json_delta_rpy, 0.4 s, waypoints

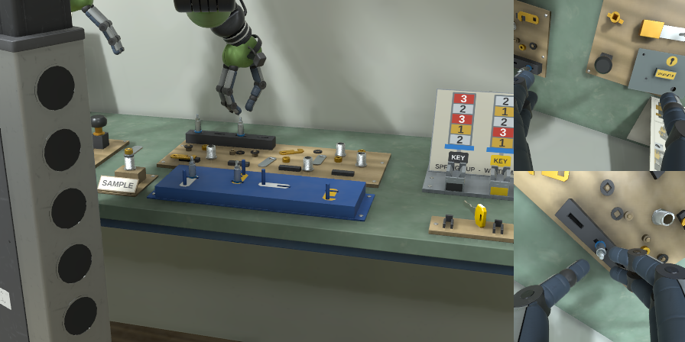R 463 51 92, -3 1 -100, -97 24 3, 20, tips 0 -19 146, 12 18 147, -12 18 147. L 244 297 215, 8 -12 -99, -57 81 -15, 126, tips 0 75 145, 12 -74 147, -12 -74 147. Base. Camera -737 -1037 552, 70 62 -35, 65 -76 -1

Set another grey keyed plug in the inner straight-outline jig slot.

{"right": {"position": {"x": -0.8, "y": 0.4, "z": -39.2}, "rotation": {"roll": -0.1, "pitch": 0.1, "yaw": 0.5}, "thumb": {"thumb_x": 0.0, "thumb_y": 0.8, "thumb_z": 0.0}, "index": {"index_x": 0.0, "index_y": 0.1, "index_z": -0.1}, "middle": {"middle_x": 0.0, "middle_y": 0.1, "middle_z": -0.1}}, "left": {"position": {"x": 0.1, "y": 0.2, "z": -0.1}}, "base": {"forward": 0.2, "left": 0.0, "turn_left": 0.0}}
